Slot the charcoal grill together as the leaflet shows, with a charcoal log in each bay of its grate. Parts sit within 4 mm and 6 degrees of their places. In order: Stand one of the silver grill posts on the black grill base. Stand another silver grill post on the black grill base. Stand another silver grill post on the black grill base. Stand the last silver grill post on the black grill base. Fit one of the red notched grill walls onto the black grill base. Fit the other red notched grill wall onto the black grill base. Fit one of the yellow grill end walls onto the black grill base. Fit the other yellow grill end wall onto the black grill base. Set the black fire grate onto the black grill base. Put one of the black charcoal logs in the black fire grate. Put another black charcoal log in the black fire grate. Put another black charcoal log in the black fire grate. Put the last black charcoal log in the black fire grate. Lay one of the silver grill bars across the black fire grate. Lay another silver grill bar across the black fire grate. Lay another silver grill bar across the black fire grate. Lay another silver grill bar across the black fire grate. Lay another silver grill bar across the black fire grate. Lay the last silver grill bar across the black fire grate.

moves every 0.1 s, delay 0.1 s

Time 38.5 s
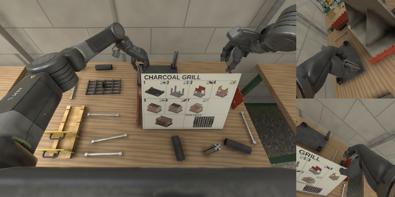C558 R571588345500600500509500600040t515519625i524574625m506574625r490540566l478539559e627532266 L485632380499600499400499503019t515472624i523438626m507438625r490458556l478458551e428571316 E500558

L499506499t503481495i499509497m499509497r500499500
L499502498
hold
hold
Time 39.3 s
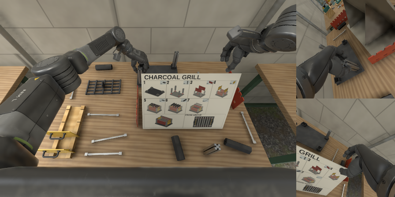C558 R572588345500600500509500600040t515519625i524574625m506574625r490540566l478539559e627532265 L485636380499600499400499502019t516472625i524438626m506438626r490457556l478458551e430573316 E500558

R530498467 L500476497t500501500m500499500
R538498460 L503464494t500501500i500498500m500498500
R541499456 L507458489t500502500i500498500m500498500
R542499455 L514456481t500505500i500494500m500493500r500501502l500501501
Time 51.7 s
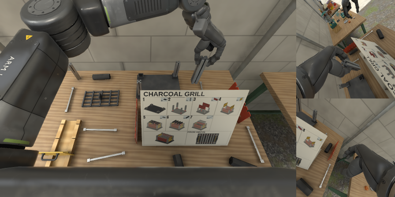C558 R620589296500600500509500600040t515519625i524574625m506574625r490540566l478539559e620578204 L545585342498600500400498503019t515472624i524438625m507438626r490457556l478458551e449541320 E500558

L491555524500499500500e507534500
L492554524500499500500e510531498
L492553523t501484495m499510495e511530496
L493548519501498500500
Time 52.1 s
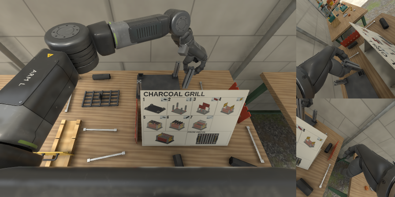C558 R620589296500600500509500600040t515519625i524574625m506574625r490540566l478539559e620578204 L542607352498600499400498502019t515472624i524438625m507438626r490457556l478458551e450554320 E500558

L494543515
L496531509
L498521504500500500500
L498511501
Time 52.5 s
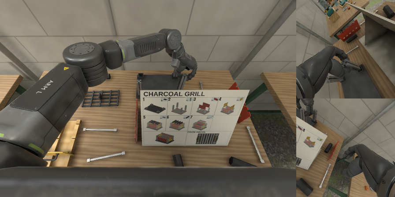C558 R620588296500600500509500600040t515519625i524574625m506574625r490540566l478539559e620578204 L540625359498600500400498500019t515472624i524438625m506439625r490457556l478458551e454565318 E500558

L499505500
hold
hold
hold
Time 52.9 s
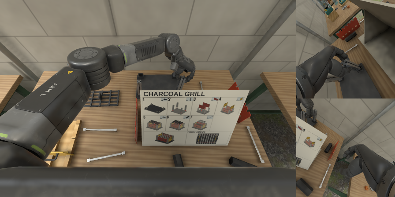C558 R620588296500600500509500600040t515519625i524574625m506574625r490540566l478539559e620578204 L540628359498600500400498500019t515472624i524438625m506439625r490457556l478458551e455567317 E500558

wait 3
L499498499
hold
L499498499
L499498499
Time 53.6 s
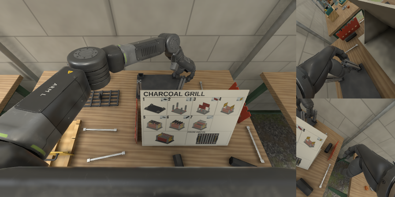C558 R620588296500600500509500600040t515519625i524574625m506574625r490540566l478539559e620578204 L540628359498600500400498500019t515472624i524438625m506439625r490457556l478458551e455567317 E500558

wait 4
L498501499
L498503499500500499500
L498507499
L499509500
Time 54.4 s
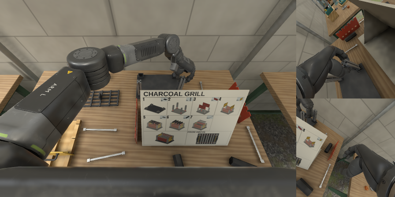C558 R620588296500600500509500600040t515519625i524574625m506574625r490540566l478539559e620578204 L540629359498600500400498500019t515472624i524438625m506439625r490457556l478458551e455567317 E500558

L499512500
L500513499
L499510500
L499506500
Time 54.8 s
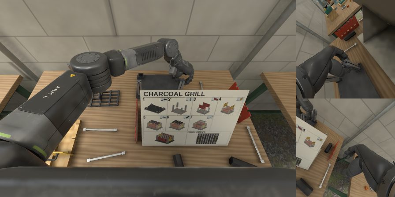C558 R620588296500600500509500600040t515519625i524574625m506574625r490540566l478539559e620578204 L540634359498600500400498500019t515472624i524438625m506439625r490457556l478458551e456570316 E500558

hold
hold
hold
Lt501491498i499503499m500505498
L499496500t500500499i500501500m500501500
